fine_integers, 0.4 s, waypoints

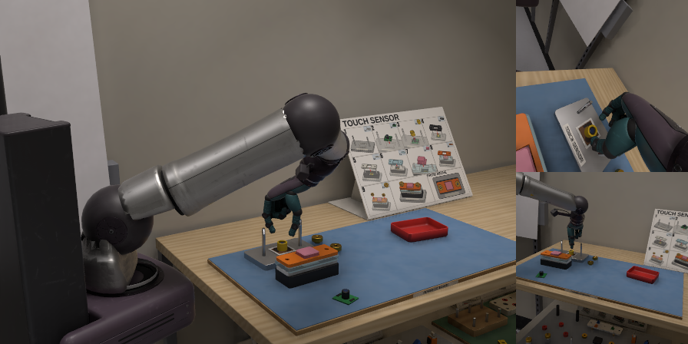R 530 35 80, 0 0 -100, -27 96 0, 20, tips 15 22 124, 16 70 125, 6 43 74, -10 40 66, -22 39 59. Base. Camera -470 -787 571, 72 64 -26, 66 -75 -1
52985,3531,7960,4259,-31098,9,2018,1511,2166,12404,1555,7040,12521,603,4330,7357,-1025,3998,6599,-2168,3888,5927,0,0,0

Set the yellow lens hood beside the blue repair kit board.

53004,3567,4810,4262,-31106,4,2018,1500,2238,12515,1532,7161,12538,605,4374,7484,-925,3998,6599,-2068,3889,5927,3,-2,0
